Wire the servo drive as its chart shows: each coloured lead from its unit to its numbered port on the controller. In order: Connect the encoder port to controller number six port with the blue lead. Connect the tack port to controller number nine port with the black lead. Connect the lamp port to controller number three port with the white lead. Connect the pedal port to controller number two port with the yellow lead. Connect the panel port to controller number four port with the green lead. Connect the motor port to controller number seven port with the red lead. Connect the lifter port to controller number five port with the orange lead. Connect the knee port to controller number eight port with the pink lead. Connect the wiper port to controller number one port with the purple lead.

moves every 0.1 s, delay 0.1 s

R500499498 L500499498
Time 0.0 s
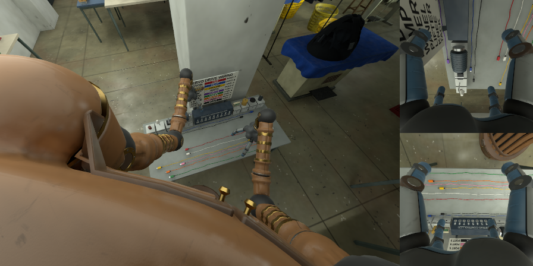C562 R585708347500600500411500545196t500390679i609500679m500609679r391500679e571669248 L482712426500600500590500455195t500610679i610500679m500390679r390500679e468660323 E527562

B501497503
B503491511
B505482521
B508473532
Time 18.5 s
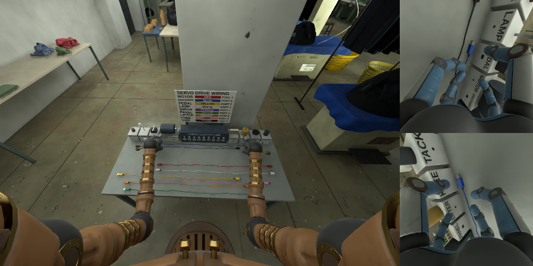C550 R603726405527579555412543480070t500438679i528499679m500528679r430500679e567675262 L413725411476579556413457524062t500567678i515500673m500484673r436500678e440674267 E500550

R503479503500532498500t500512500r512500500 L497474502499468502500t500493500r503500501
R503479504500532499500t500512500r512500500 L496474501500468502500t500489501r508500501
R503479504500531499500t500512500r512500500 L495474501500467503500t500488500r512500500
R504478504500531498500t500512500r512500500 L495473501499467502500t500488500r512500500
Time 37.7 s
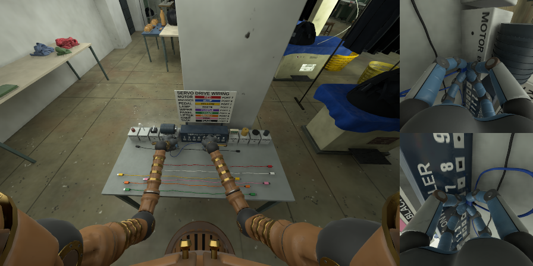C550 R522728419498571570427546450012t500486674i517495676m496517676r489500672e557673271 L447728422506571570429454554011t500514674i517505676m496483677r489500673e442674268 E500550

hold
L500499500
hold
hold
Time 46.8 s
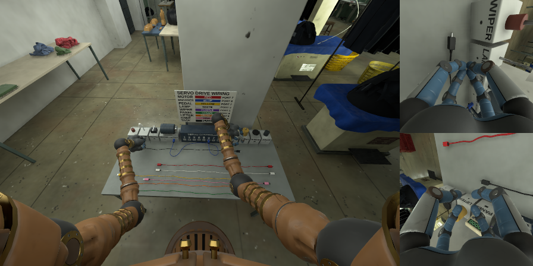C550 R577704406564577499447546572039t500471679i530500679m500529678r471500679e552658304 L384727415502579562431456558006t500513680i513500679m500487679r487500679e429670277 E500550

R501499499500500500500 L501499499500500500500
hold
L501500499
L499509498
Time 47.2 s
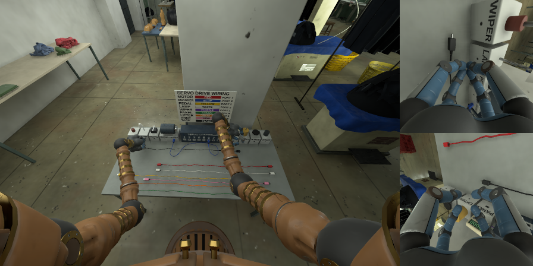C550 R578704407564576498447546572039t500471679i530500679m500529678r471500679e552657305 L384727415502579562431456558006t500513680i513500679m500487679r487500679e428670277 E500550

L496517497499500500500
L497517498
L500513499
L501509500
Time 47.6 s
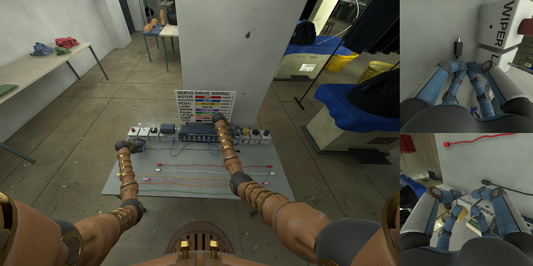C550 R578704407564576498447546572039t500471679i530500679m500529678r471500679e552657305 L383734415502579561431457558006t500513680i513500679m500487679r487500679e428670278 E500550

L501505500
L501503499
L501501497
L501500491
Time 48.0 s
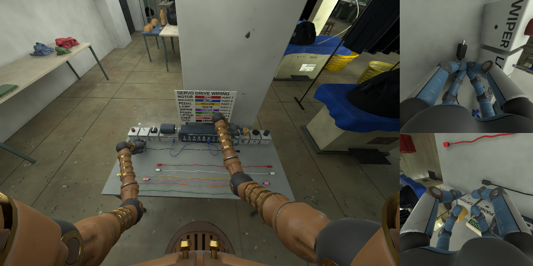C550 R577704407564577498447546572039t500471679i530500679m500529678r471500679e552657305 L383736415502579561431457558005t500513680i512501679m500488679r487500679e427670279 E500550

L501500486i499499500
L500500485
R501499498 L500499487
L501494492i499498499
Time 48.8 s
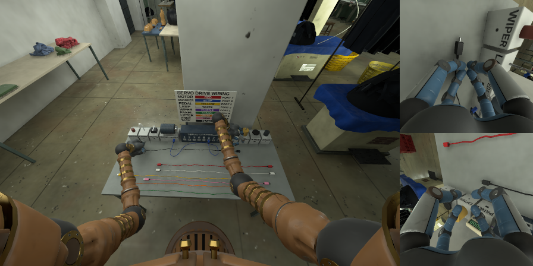C550 R578704407564576498447546571039t500471679i530500679m500529678r471500679e552657305 L382731409494579561424457548013t500517679i516499678m500484678r484500678e431672272 E500550

L501479503501470501500i511501501m500489501
L500478505501469502500
L499478507500468502500
L497478509500468501500
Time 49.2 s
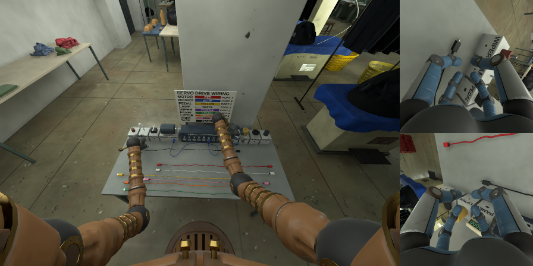C550 R577704407564576498447546572039t500471679i530500679m500529678r471500679e552657305 L381722411466578553411456509037t500529679i529500679m500472679r472500678e435672272 E500550

L496478509500467501500
L496479509500468502500
L496480509500470502500
L497483507500476501500
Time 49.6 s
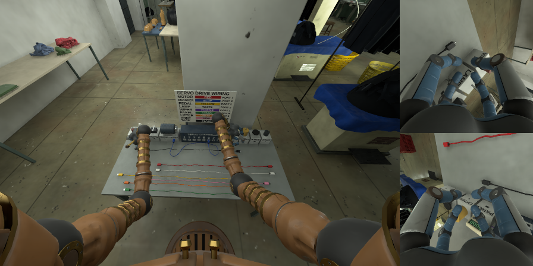C550 R577704407564576498447546571039t500471679i530500679m500529678r471500679e552657305 L378714414445577532417455466038t500529679i529500679m500471679r471500678e436667287 E500550

L499488504500483501500
L499493501500490501500
L500496500
hold
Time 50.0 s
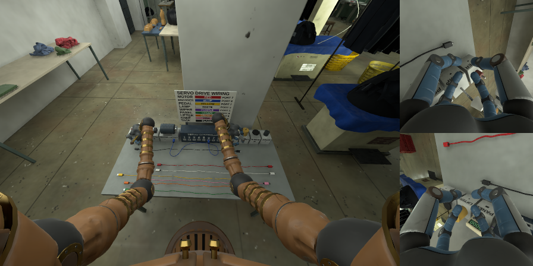C550 R577704406564577498447546571039t500471679i530500679m500529678r471500679e552657304 L377710415439577519427454449038t500529679i529500679m500471679r471500678e437662298 E500550

hold
hold
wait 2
L501499500
hold
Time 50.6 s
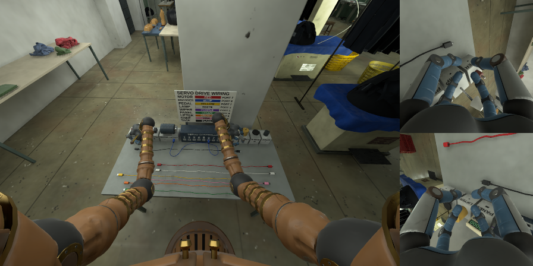C550 R577704406564577498447546571039t500471679i530500679m500529678r471500679e552657304 L377710416438577519427454449038t500529679i529500679m500471679r471500678e437661299 E500550

hold
R501501499
R504509497500501500500 L497505495500499500500
R507518494500502500500 L493512490500498500500
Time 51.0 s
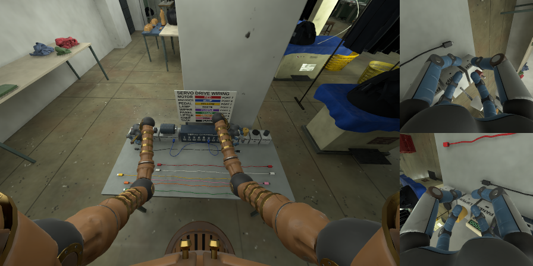C550 R577704406564577498447546571039t500471679i530500679m500529678r471500679e552657305 L377710416438577519427454449038t500529679i529500679m500471679r471500678e437661299 E500550

R508527493500502500500 L491520487500496500500
R508532494501503500500 L491524487500495500500
R507534495501503501500 L491526489500496500500
R505534496500503501500 L493527490501496500500
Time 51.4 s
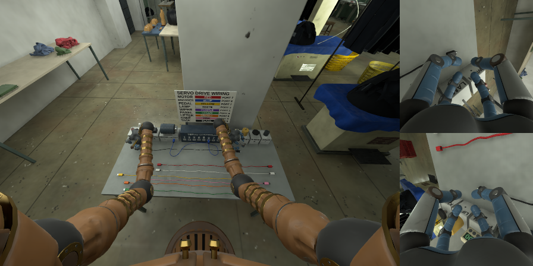C550 R581718404564576495451546574039t500471679i530500679m500529678r471500679e553658304 L373720411438577515431454445038t500529679i529500679m500471679r471500678e436662297 E500550

R503528497 L496523493501496500500
R501521498501501500500 L499518496
R501516498 L500514499500499499500
R501513498 L501512498
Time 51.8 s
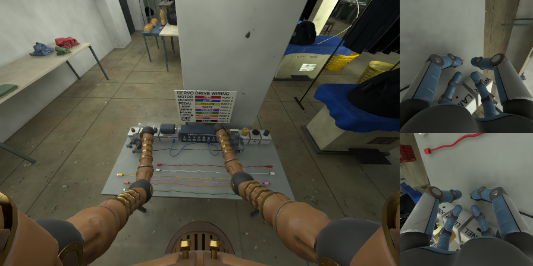C550 R582730403565576493453546575039t500471679i530500679m500529678r471500679e553657305 L371730408437577512433454441038t500529679i529500679m500471679r471500678e436662297 E500550

R500509499500500501500 L501508499
R500506499t500503500i497500500m500498500r503500500 L501507499t500497500i497500500m500503500r502500500
R500504499t500508500i491500500m500492500r509500500 L501504499t500492500i491500500m500508500r508500500
R501504499t500511500i488500500m500489500r512500500 L501503498t500489500i489500500m500511500r511500500
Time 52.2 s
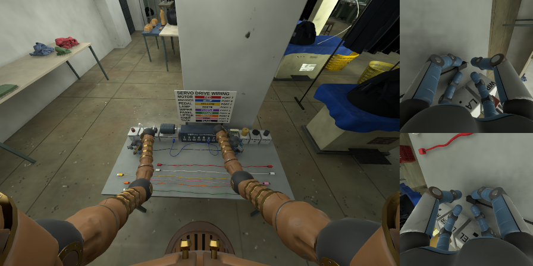C550 R582734403564576493453546575037t500472679i529500679m500529679r472500679e553656307 L371735409437577512433455441035t500527679i528500679m500472679r472500679e435661299 E500550

Rt500501500i497500499m500498500r503500499 Lt500498499i496500498m500504498r503500499
Rt500503498i494500496m500495497r506500496 Lt500497498i493499496m501507496r505500497
Rt500505496i490500493m501490494r508500494 Lt500496496i489499493m501511493r508500494
R501498498t500509495i486500492m501487492r512500493 L500498499t500493496i487499493m501513493r510500494
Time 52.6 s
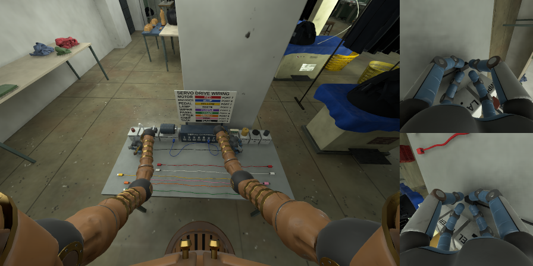C550 R582735403564577493453546575026t500478678i522500678m499524679r480500678e553656307 L371735408438577512433455441023t500521678i522501678m499478678r479500677e435661299 E500550

R500494498i488501494m501489494r508500496 L501494499i489498494m502511494
R499489499i490503495 L502488499
R499482500t500501500 L502481498r501500500
R499479499i492504496 L502478498
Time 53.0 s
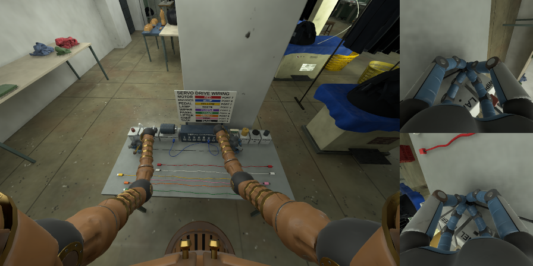C550 R581732403564577493453546575013t500486674i517496675m497519676r489500673e553656306 L372732408438577512433455441012t500514674i518504676m496483676r488500672e436662298 E500550

R499486499 L502485499
R500495499
hold
hold
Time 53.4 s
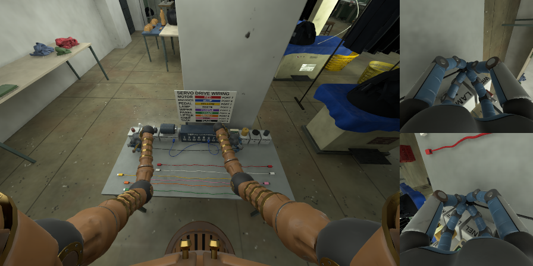C550 R581727403564577493453546575013t500486675i517496675m497519676r489500673e553657305 L372727408438577512433455441012t500514674i518504676m496483676r488500672e436662297 E500550

hold
hold
hold
hold
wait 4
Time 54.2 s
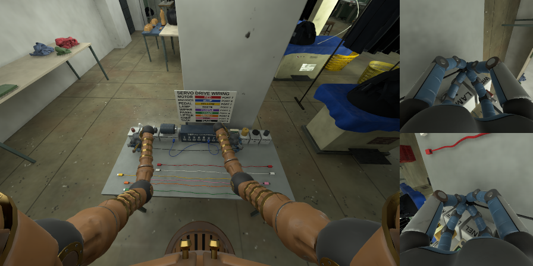C550 R581727403564577493453546575013t500486675i517496675m497519676r489500673e553657305 L372727408438577512433455441012t500514674i518504676m496483676r488500672e436662297 E500550

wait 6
R502495497501497500500 L510490497500503501500
R504490496501493500500 L522482495501506501500
R508486493501489500500 L539480492501509500500
R511484492501486500500 L553481492501512500500
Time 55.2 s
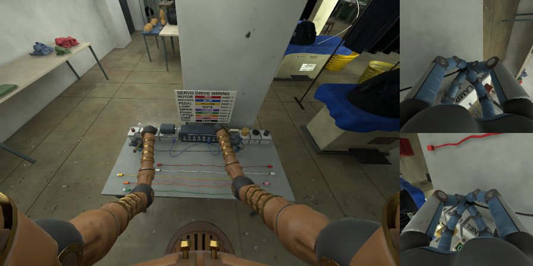C550 R582724402564577499447545572013t500486675i517496675m496519676r488500673e554660301 L379723407438577517430455445012t500514674i518505676m496483676r488500672e438664293 E500550

R515485492501484499500 L559484493501513500500
R517487494501484499500 L560489495501514501500
R519490495501485499500 L561493496501514501500
R520492496501485499500 L561495496501513500500
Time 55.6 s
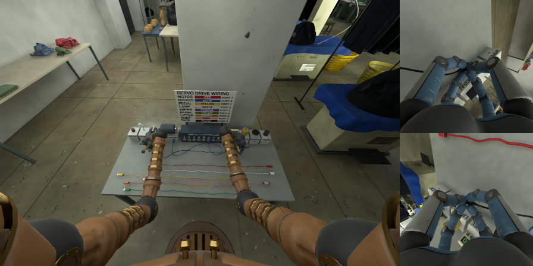C550 R588718401562577515432544558013t500486675i517496675m496519676r488500673e558667288 L404716406442576530420455460012t500514674i518505676m496483676r488500672e443670281 E500550

R521493496501484499500 L560495496501513500500
R521494495501484499500 L560496496500514500500
R521496495502485499500 L560497497501514500500
R522497496502485499500 L560499496501513500500
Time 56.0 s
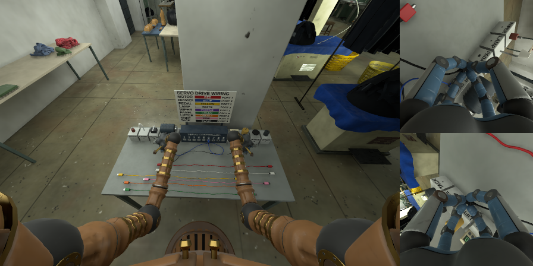C550 R597715400557576530420544540013t500486675i517496675m496519676r488500673e562672276 L431715405450575542414455477012t500514674i518505676m496483676r488500672e447672273 E500550

R522498497501484500500 L560499497501513500500
R522499498501484500500 L560499498501513499500
R522500498502485500500 L559501497501514499500
R522501498502485499500 L558501497501514500500
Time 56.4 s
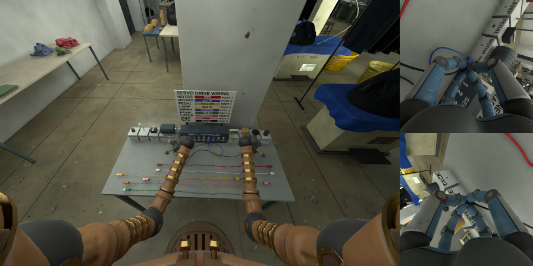C550 R606715400548575544413544521013t500486675i517496675m496519675r489500673e565674266 L459714405459575553411456494012t500514674i517505676m496483676r488500673e450673270 E500550

R522501498502484499500 L559502498501514500500
R521502499502484500500 L559502498501513499500
R521502499502485500500 L558502498501513499500
R521503499501485500500 L559502499501514499500
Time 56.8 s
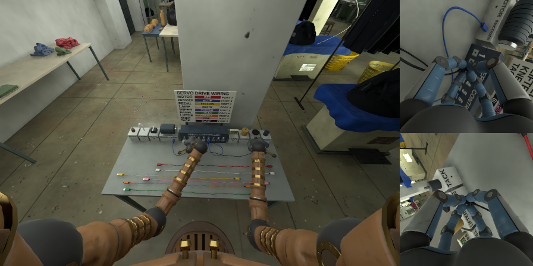C550 R616716400537574556410544500013t500486675i517496675m496519675r489500673e566675260 L486716404471574561411455512012t500514674i517505676m496483676r488500673e453673271 E500550

R521504500501484500500 L558503499501514499500
R521504501502484500500 L558504499501514500500
R521504501502485500500 L558504500501514500500
R521505501501485500500 L558505500501514499500
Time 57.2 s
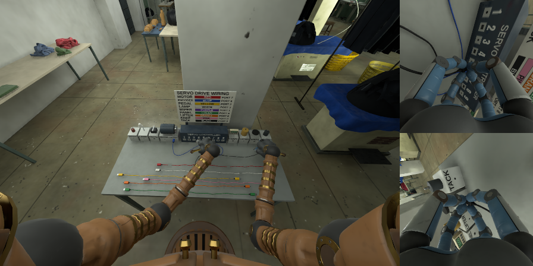C550 R624718401524573564412545482013t500486675i517496675m496519675r489500673e569675259 L509717405482573566415454527012t500514674i517505676m496483676r488500673e458671275 E500550

R521506501501484500500 L558506501501514499500e518492514
R519506502501484500500 L557506501501514499500
R518506502501486500500 L553506501501513499500
R515504502501487500500 L546505501501511499500
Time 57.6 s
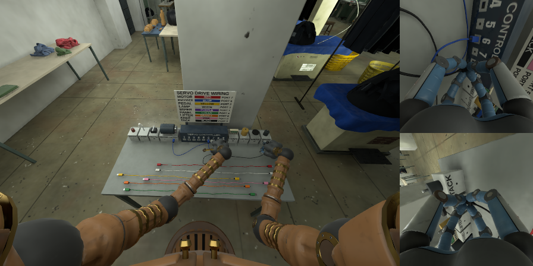C550 R633721403507572569420545460013t500486675i517496675m496519675r489500673e573674264 L539721406498572570424454545012t500514674i517505676m496483676r488500673e465667282 E500550

R509501502501491499500 L530503500500508499500
R504498502501496499500e513497503 L514500500500505499500
R501499500501498500500e516498497 L506500499500503499500
R503501497500498500500e517498496 L506499500500502499500
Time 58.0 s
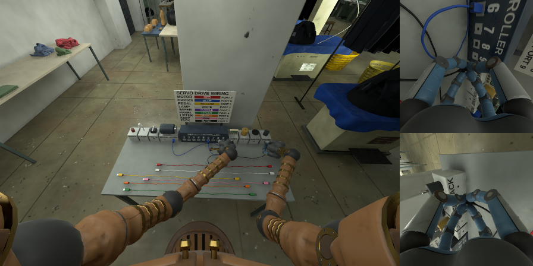C550 R637723404499571570426547452013t500486675i517496675m496518675r489500673e577673268 L551723406505571570429453553012t500514674i517505676m496483676r488500673e470664286 E500550

R502502497e513499498 L505500500
L502500500
hold
hold
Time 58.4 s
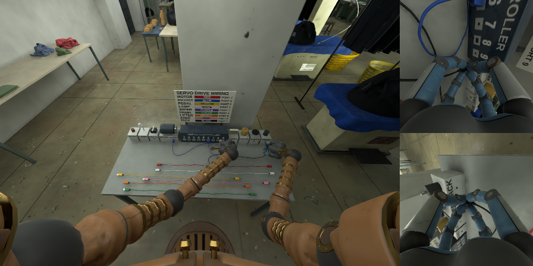C550 R638724404498571570426546451013t500486675i517496675m496518675r489500673e582673266 L553723406506571570429454554012t500514674i517505676m496483676r488500673e471663288 E500550

hold
hold
hold
R498498499 L498498499
hold
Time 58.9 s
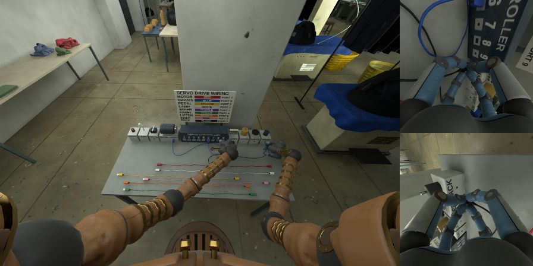C550 R638723404498571570426546451013t500486675i517496675m496518675r489500673e582673266 L553723406506571570429454554012t500514674i517505676m496483676r488500673e471663288 E500550

L498499499
hold
hold
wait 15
R504505508 L494507508501501500500
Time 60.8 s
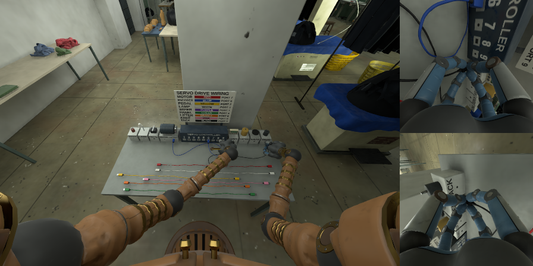C550 R637723404498571570426546451013t500486675i517496675m496518675r489500673e582673266 L553723406506571570429454554012t500514674i517505676m496483676r488500673e471664287 E500550

R508511517500499500500e521492515 L491514518
R506511518e521492515 L493512520
R503507515e513493513 L498507517
R499502512 L499502512
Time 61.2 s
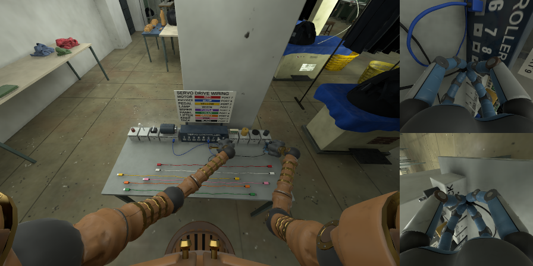C550 R640727410497571570427546450013t500486675i517496675m496518675r489500673e588670271 L551727413506571570430453554012t500514674i517505676m496483676r488500673e472662291 E500550

R499499507 L498499508
R499498504 L498499505
R499498503 L499499503
R499499503 L500499502
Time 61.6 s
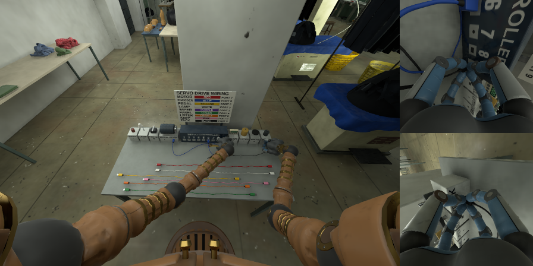C550 R640728414497571570427546450013t500486675i517496675m496518675r489500673e590669274 L551728417507571570430453554012t500514674i517505676m496483676r488500673e473659294 E500550

R499499503 L500499502
R499499502 L499498502t500499500i491495496m504509496r502500500
R499498501 L499497503
R499498501
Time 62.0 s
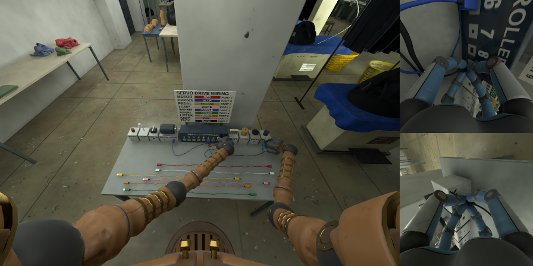C550 R640729415497571570427546450013t500486675i517496675m496518675r489500673e590669275 L551729418507571570430454554012t500514674i517505676m496483675r488500673e474658295 E500550

Lt500499500i490495495m504510495r502500499
Lt500498500
hold
Lr502500499
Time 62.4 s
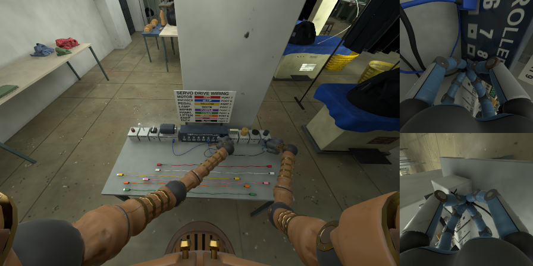C550 R640729416497571570427546450013t500486675i517496675m496518675r489500673e591668276 L551728419507571570430454554011t500514674i517505676m496483676r489500673e474658296 E500550

Li489495495m504511495r503500499
Lt500498499
hold
R499498501501500500500t500501499i492504496m504492496r502500499 Li488495494m504512494r504500498
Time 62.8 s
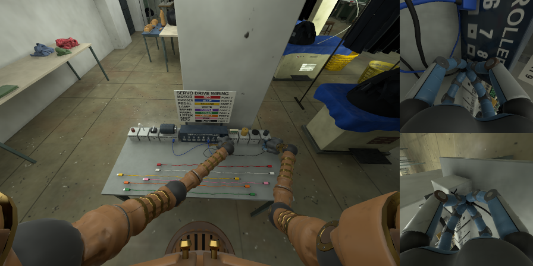C550 R640729416497571570427546450013t500486675i517496675m496518675r489500673e591668276 L551728419507571570430454554010t500513675i517505676m496483676r489500673e474658296 E500550

R499499501503500500500t500506496i484504491m504484491r510500494e504500498 L498499502503499499500t500492496i480495489m504520489r512500493
R498500501506500501500t500508494i481504488m504481488r513500491e506500493 L499500502506499499500t500490494i477495486m504523486r515500490
R499499502508501501500i481504488m504481488e510500490 L499500502507499499500i477495486m504523486
R499500502508501501500t500506496m504482489e515499488 L499500503508499498500
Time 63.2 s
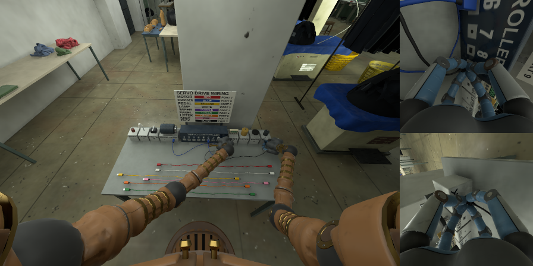C550 R640728416497568573426548452009t500488673i516495675m496517675r490501672e591669274 L551728419507568573429452552007t500510674i516505676m496484676r489499673e474659295 E500550

R499500502508501501500e519498487 L499501504508499498500
R499500503508501501500e522496487 L499501504508499498500
R499500504508500501500r511499493e526494488 L499500505509500498500
R499501504507500501500e527492491 L499500506508500499500
